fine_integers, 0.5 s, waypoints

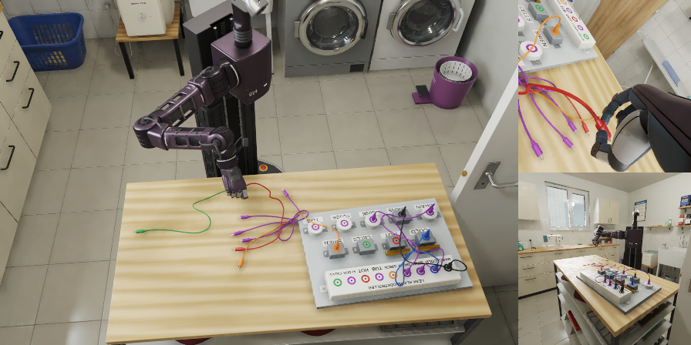R 430 -377 197, -8 -2 -100, 96 -28 -8, 1, tips 15 29 90, 18 48 92, 5 38 52, -8 36 47, -18 35 43. Base. Camera 1130 -889 1427, -46 40 -79, 68 73 -3
43048,-37660,19701,-24839,-18621,1228,150,1454,2867,9010,1792,4796,9178,542,3758,5232,-845,3622,4686,-1828,3505,4277,0,0,0

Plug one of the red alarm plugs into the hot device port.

42406,-30254,26701,-24016,-17346,-2489,0,1548,3633,8679,1726,3920,8617,540,3759,5258,-855,3634,4673,-1784,3467,4296,-2,-18,-6
